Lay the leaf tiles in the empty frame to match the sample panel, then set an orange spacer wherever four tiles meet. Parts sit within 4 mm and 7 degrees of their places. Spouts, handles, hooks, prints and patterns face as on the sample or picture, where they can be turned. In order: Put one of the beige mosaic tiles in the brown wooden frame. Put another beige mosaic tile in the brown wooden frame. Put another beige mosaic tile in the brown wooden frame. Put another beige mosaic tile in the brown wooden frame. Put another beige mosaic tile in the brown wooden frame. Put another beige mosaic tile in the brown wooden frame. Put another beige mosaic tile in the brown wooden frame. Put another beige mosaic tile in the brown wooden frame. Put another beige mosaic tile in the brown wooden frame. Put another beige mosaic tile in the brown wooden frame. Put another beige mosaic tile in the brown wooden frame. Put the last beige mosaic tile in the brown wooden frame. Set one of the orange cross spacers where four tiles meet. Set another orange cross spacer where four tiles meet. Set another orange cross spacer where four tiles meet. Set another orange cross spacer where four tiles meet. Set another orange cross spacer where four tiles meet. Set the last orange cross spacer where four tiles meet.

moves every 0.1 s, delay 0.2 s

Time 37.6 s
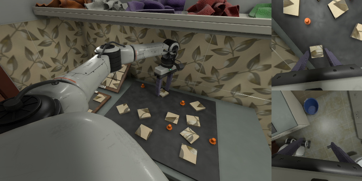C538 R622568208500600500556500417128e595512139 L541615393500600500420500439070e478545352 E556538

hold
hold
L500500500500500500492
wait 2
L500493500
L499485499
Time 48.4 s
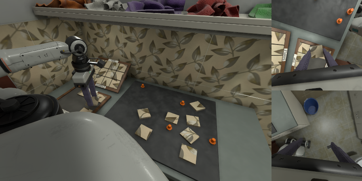C538 R622568208500600500556500417128e595512139 L447604363500600501504500400055e394538309 E556538

L480500502500483500500
L479500502500483500500
L480500501500483500500
L480500502500482500500
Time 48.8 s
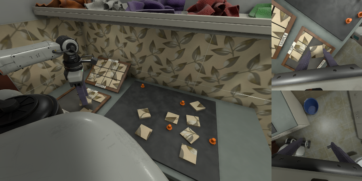C538 R622568208500600500556500417128e595512139 L437604364500600500532500405055e392538304 E556538

L480500502500482500500e497503492
L480499501500483500500
L480499502501483501500
L480501502500482501500
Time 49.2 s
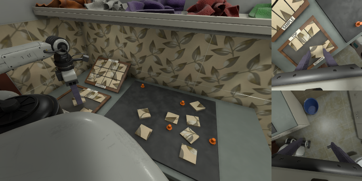C538 R622568209500600500556500417128e595512139 L428605364500600500556500417055e390538300 E556538

L480506502500482500500
L480510502500483500500
L480509501500484501500e498503493
L483506501501485501500e498504493
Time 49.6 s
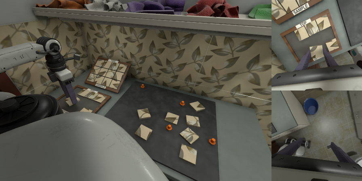C538 R622568209500600500556500417128e595512139 L419606365500600500577500436055e389538296 E556538

L488507501501489500500
L493509501500494500500
L496506500500497500500
L499502500500499500500
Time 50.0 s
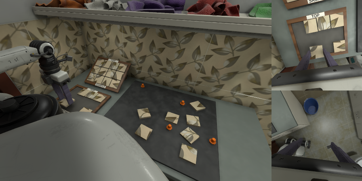C538 R622567208500600500556500417128e595512140 L412609366499600501589501454055e389539294 E556538

hold
hold
L500503501
L501507501
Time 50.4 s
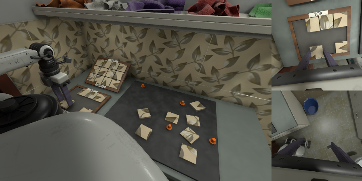C538 R622567209500600500556500417128e595512139 L411611366499600500590501457055e389539294 E556538

L501508501
L500507500
L500505499
L500504499
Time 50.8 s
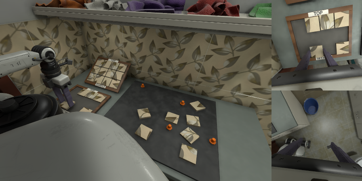C538 R622567208500600500556500417128e595512139 L411614366499600500590501457055e389539295 E556538

hold
L500501500500500500515
hold
hold
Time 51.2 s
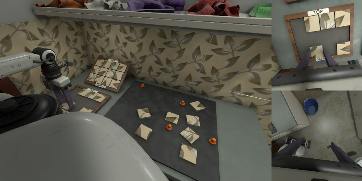C538 R622567208500600500556500417128e595512139 L411615366499600500590501457055e389540294 E556538

hold
hold
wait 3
L500492500
L501485499e500500500
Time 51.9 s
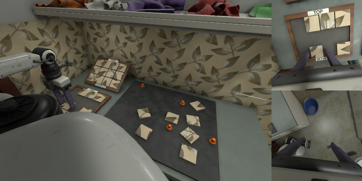C538 R622567208500600500556500417128e595512139 L411615366499600500590501457070e389540294 E556538

L505483497
L513484495
L525488490499501500500
L537494484
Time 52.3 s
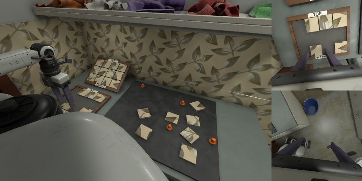C538 R622567209500600500556500417128e595512139 L412610365499600500590501457070e389539294 E556538

L544498482500502499500e501502504
L547499482e503503509
L547500481500502500500e503500512
L547500481e504500516
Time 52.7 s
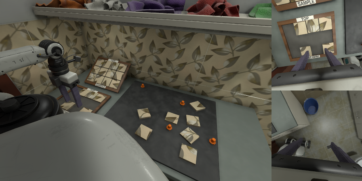C538 R622568209500600500556500417128e595512140 L427607359499600500589501455070e389538295 E556538

L547500481499501499500e507502522
L547500481499502499500
L547501481
L547501480500501499500
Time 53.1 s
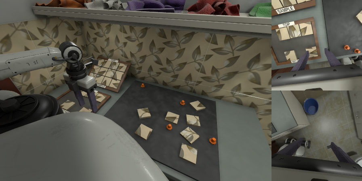C538 R622567209500600500556500417128e595512140 L448607351499600500588501453070e391539303 E556538

L548500481500502499500e521503537
L548500481499502499500e528505541
L547500481
L547500481500501499500
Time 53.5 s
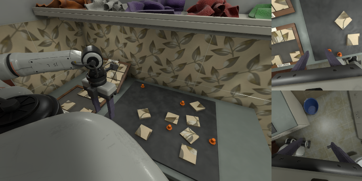C538 R622568208500600500556500417128e595512140 L470607342499600501587501450070e399539318 E556538

L547500481500502499500
L547501481
L545503482499502500500
L541505484
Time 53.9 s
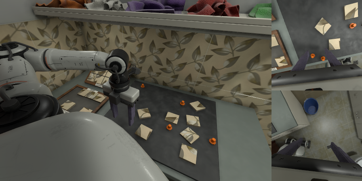C538 R622568208500600500556500417128e595512140 L491607334500600500586500448070e416539337 E556538

L530505488500501499500
L518505492
L508503497
hold
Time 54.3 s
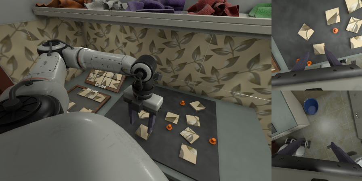C538 R622568208500600500556500417128e594512139 L508609327499600500585501447070e436541348 E556538

hold
hold
hold
hold
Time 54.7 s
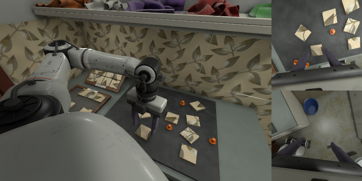C538 R622568209500600500556500417128e595512140 L510609326500600500585500447070e439542349 E556538

L500506499
L500512499
L500512500
L500509500
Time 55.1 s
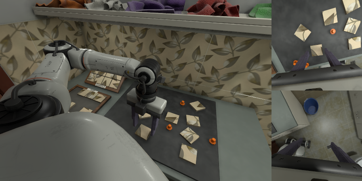C538 R622568209500600500556500417128e595512140 L510611326500600500585500447070e439542349 E556538

L500506500
L500504500500500500479
hold
L500501500
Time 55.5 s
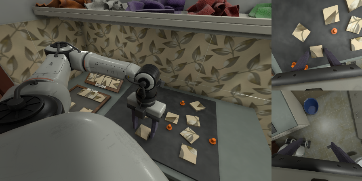C538 R622568208500600500556500417128e595512139 L510615326500600500585500447070e439543349 E556538

hold
hold
L500501500500500500492
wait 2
L500493500
L499485501
L495482503
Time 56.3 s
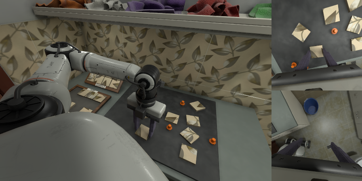C538 R622568209500600500556500417128e595512140 L510615326500600500585500447055e439543349 E556538

L489483507
L479484514500499500500
L468485520500498500500
L463491522500498500500
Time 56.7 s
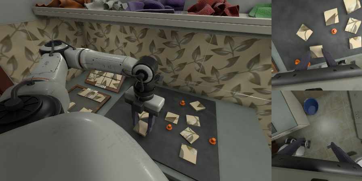C538 R622568208500600500556500417128e595512140 L508608328500600500584500446055e435541348 E556538

L461498524500498500500
Re500500500 L460500525500498501500e462501470
L460500525500498501500
L460500525501497501500
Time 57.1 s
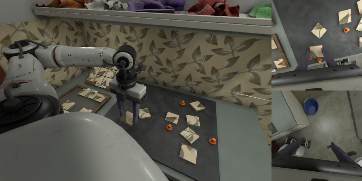C538 R622568208500600500556500417128e595512139 L492604337501600500586499449055e417539337 E556538

L460500524
L460500524500498500500
L460500525500497500500e483501476
L461501525e486502479
